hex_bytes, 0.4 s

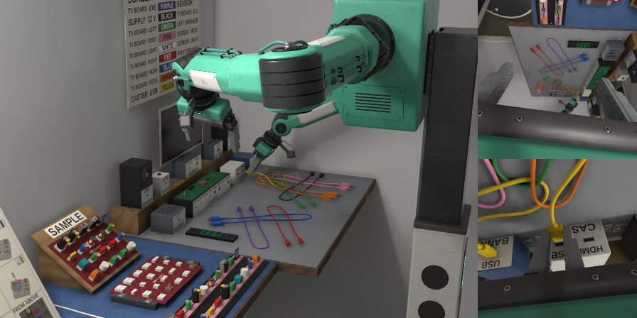R 58 757 2402, -48 85 20, -37 1 -93, 16. L -56 413 1522, 16 86 48, -88 -9 46, 110. Base. Camera 803, 0 29 96, 100 -1 0

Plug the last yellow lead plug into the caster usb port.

7997EF848800800800FF6800800800800800800000800800800
